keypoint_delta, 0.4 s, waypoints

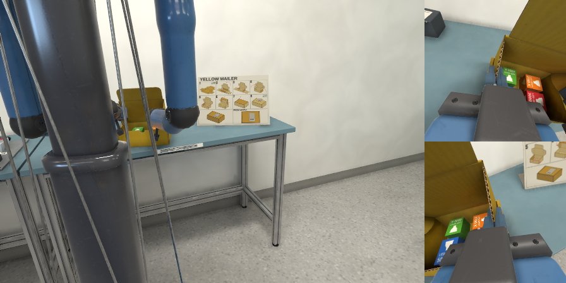R -248 337 1269, -2 27 96, 100 4 1, 6. L -452 318 1242, -13 41 90, 99 -4 16, 6. Base. Camera 1302, -1 34 94, 100 4 0

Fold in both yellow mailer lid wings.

R502526492502471506491471507 L500528486496471509508470512 B500500500
